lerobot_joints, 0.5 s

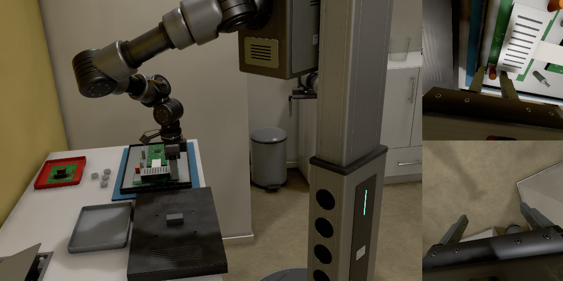R joints 11 10 27 86 20 -101 0, 425 -503 25, 0 0 -100, 74 68 0, 110. L joints 61 47 -106 118 -64 -35 31, 327 292 48, 0 0 -100, 82 -58 0, 32. Torso joints 831. Base. Camera -702 972 645, 72 -59 -37, -65 -76 -6
{"right_j1.pos": 10.8, "right_j2.pos": 9.7, "right_j3.pos": 26.6, "right_j4.pos": 86.3, "right_j5.pos": 19.9, "right_j6.pos": -101.0, "right_j7.pos": -0.1, "right_grip.pos": 100, "left_j1.pos": 60.6, "left_j2.pos": 46.5, "left_j3.pos": -106.0, "left_j4.pos": 117.8, "left_j5.pos": -64.1, "left_j6.pos": -34.9, "left_j7.pos": 30.9, "left_grip.pos": 29, "t1.pos": 831.0, "forward.pos": 0.0, "left.pos": 0.0, "turn_left.pos": 0.0}

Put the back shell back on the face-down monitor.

{"right_j1.pos": 10.6, "right_j2.pos": 9.7, "right_j3.pos": 26.5, "right_j4.pos": 86.7, "right_j5.pos": 19.9, "right_j6.pos": -101.2, "right_j7.pos": 0.0, "right_grip.pos": 100, "left_j1.pos": 64.7, "left_j2.pos": 54.8, "left_j3.pos": -105.7, "left_j4.pos": 130.8, "left_j5.pos": -70.0, "left_j6.pos": -34.6, "left_j7.pos": 36.6, "left_grip.pos": 29, "t1.pos": 830.8, "forward.pos": 0.0, "left.pos": 0.0, "turn_left.pos": 0.0}
